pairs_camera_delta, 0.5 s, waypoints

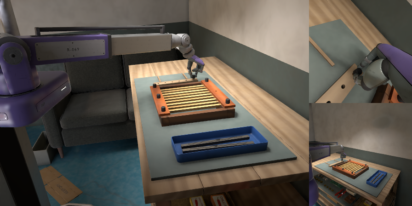R 222 -157 1432, -7 90 43, 92 -11 37, 0, tips 15 35 121, 16 62 122, 7 35 84, -9 31 75, -18 31 67. Base. Camera 521, -7 -91 -41

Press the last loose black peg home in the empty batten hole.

position x=+0 y=+0 z=+0 thumb thumb_x=+3 thumb_y=+22 thumb_z=-9 index index_x=+4 index_y=-23 index_z=-7 middle middle_x=+0 middle_y=-3 middle_z=-7 ring ring_x=+0 ring_y=-2 ring_z=-7 little little_x=+2 little_y=-1 little_z=-8 | base forward=+0 left=+0 turn_left=+0.0
